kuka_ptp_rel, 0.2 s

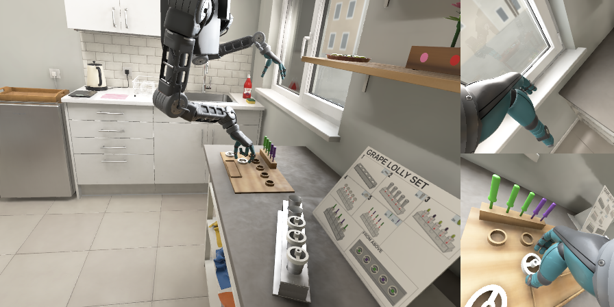R joints -15 -1 -58 85 -52 -72 87, 238 59 32, 1 -1 -100, 96 -29 1, 58, tips 15 10 124, 23 82 125, 6 83 126, -10 40 66. L joints -45 39 55 133 64 -74 -3, 323 499 383, 0 0 -100, -100 0 0, 96, tips 15 12 123, 21 -106 124, 4 -106 125, -13 -107 122. Torso joints 635. Base. Camera 334 -1195 553, -12 92 -37, 98 16 8

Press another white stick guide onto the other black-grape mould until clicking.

R: PTP_REL {A1 0.32, A2 -0.21, A3 0.14, A4 -1.69, A5 -0.18, A6 0.94, A7 1.02}
R: GRIP(49.2)
R: SET_thumb({thumb_x 0.0, thumb_y 2.4, thumb_z 0.0})
R: SET_index({index_x 0.0, index_y -3.4, index_z 0.0})
R: SET_middle({middle_x 0.0, middle_y -4.3, middle_z 0.0})
